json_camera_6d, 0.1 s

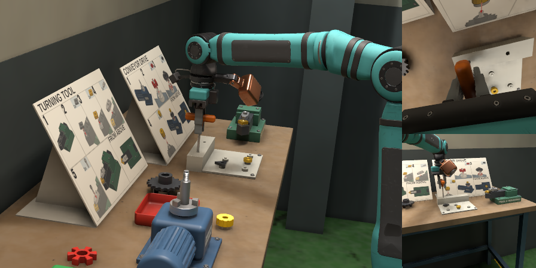R -5 -16 1869, -6 96 29, 20 -27 94, 19. Camera 643, 7 -95 -29
{"arm": {"position": [-0.005, -0.016, 1.869], "rotation": [-0.978, -0.116, 0.174, 0.199, -0.270, 0.942], "gripper": 0.019}}

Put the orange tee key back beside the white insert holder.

{"arm": {"position": [-0.005, -0.009, 1.871], "rotation": [-0.978, -0.116, 0.174, 0.199, -0.270, 0.942], "gripper": 0.000}}
